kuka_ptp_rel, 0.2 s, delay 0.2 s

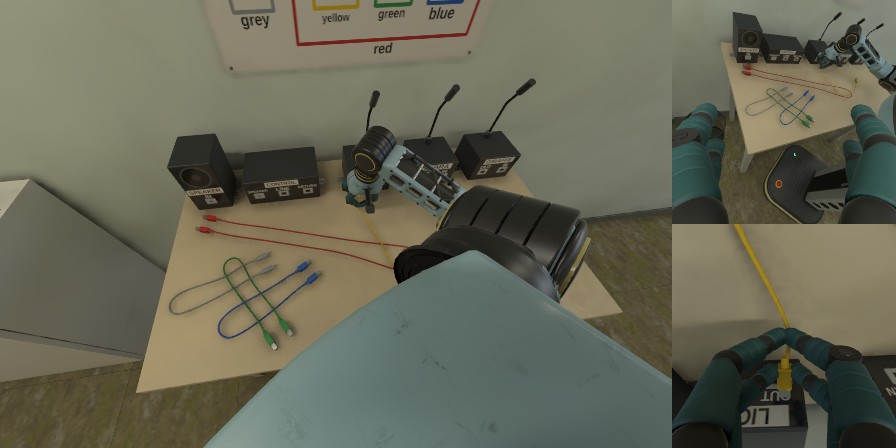R joints -20 43 17 127 36 -98 -39, 368 -411 52, 21 -16 -96, 63 77 1, 0, tips 19 -4 131, 19 6 131, -19 13 130, -19 -12 130. L joints 88 119 -71 126 -26 73 -132, 325 295 362, 31 -81 -49, -81 -50 30, 112, tips 19 66 131, 19 -66 131, -19 -66 131, -19 66 131. Torso joints 652. Base. Head -45 56. Camera 101 -50 580, 39 -40 -83, -71 -71 0

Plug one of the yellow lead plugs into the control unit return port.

R: PTP_REL {A1 12.87, A2 0.30, A3 -12.85, A4 -5.96, A5 5.48, A6 -3.33, A7 5.85}
R: GRIP(0.5)
